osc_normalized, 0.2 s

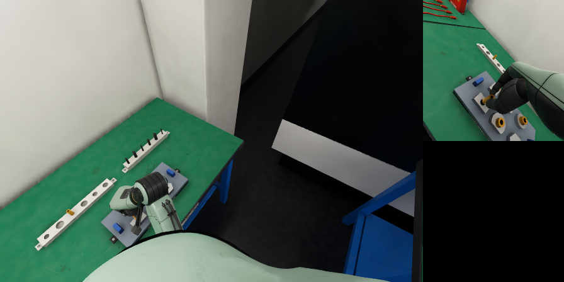R 438 126 108, -1 0 -100, 63 78 -1, 3, tips 19 40 149, 21 71 151, 8 53 80, -13 50 71. Base. Camera 99 -31 819, 58 -26 -77, -41 -91 0

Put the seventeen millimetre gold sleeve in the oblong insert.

[0.001, 0.000, -0.038, -0.011, 0.014, 0.000, 1.00, 0.007, -0.002, 0.002, 0.000, 0.000, 0.000, 0.000, 0.000, 0.000, 0.000, 0.000, 0.000, 0.000, 0.000, 0.000]
